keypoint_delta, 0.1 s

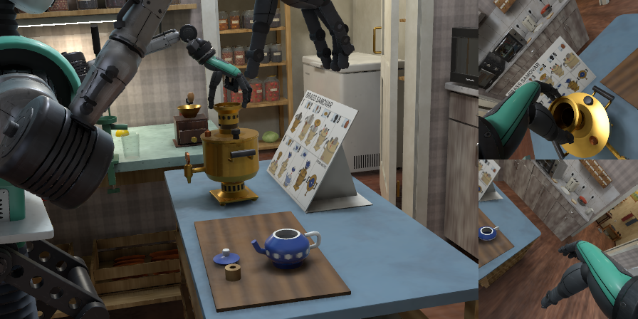R 65 79 752, 0 100 0, 91 -1 42, 96, tips 15 -12 123, 21 106 124, 4 106 125, -13 107 122, -28 104 102. L -41 265 1597, 0 100 0, -100 0 0, 77, tips 15 5 124, 23 -87 126, 7 -87 125, -11 -43 56, -22 -42 51. Base. Camera 546, -1 26 97, 100 5 0

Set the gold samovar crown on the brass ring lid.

R500500500 L499505500515501499486501499t500488501i499503500m500510498r500500500l500500500 B500500500
